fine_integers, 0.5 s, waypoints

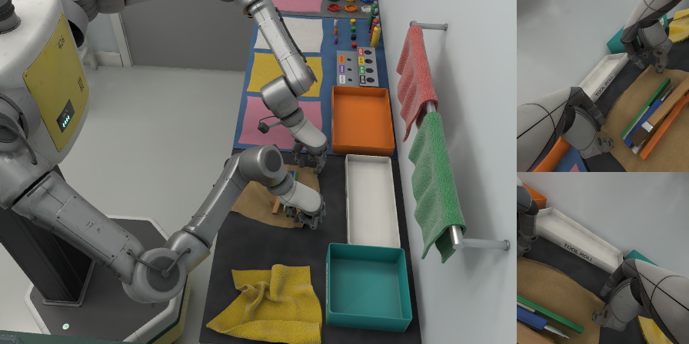R 674 -72 25, 2 -1 -100, 98 -22 2, 17, tips 15 27 134, 17 74 136, 7 47 80, -11 43 71. L 680 107 25, 2 -1 -100, -90 43 -3, 15, tips 15 -29 134, 16 -73 136, 7 -47 80, -11 -43 71. Base. Camera 608 -766 1036, -5 64 -77, 100 7 0
67419,-7198,2471,24375,19505,215,1684,1472,2734,13441,1651,7381,13560,683,4694,8036,-1078,4341,7150,67993,10684,2518,-16637,26515,-361,1507,1493,-2865,13444,1606,-7321,13593,706,-4663,8006,-1092,-4343,7149,0,0,0

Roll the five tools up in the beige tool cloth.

67403,-7147,2073,24373,19507,226,1680,1440,2696,13406,1643,7434,13533,673,4727,8030,-1077,4339,7173,67962,10663,2087,-16626,26513,-371,1485,1450,-2800,13439,1575,-7342,13585,699,-4670,7958,-1091,-4392,7127,-1,-6,-3
